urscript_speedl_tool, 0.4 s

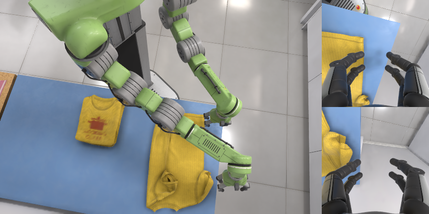R 301 1115 -10, 12 95 -30, 99 -11 4, 67, tips 18 -41 147, 18 42 147, -18 42 146, -18 -41 146. L 254 1132 284, 0 100 0, 100 0 2, 50, tips 19 33 147, 18 -34 147, -18 -34 147, -18 33 147. Base. Camera 2000, -1 95 30, 100 1 0

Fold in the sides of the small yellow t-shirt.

speedl(in_tool([0.019, -0.088, -0.011, 0.13, 0.25, 0.10]), a=5) # right
rq_move(166) # right
set_thumb([0.000, 0.021, -0.002]) # right
set_index([0.000, -0.027, -0.004]) # right
set_middle([0.000, -0.026, -0.004]) # right
set_ring([0.000, 0.026, -0.004]) # right
speedl(in_tool([0.018, -0.068, 0.010, 0.00, 0.00, 0.10]), a=5) # left
rq_move(190) # left
set_thumb([0.000, -0.013, -0.004]) # left
set_index([0.000, 0.012, -0.003]) # left
set_middle([0.000, 0.017, -0.005]) # left
set_ring([0.000, -0.014, -0.003]) # left
set_base([0.000, 0.000, 0.000])
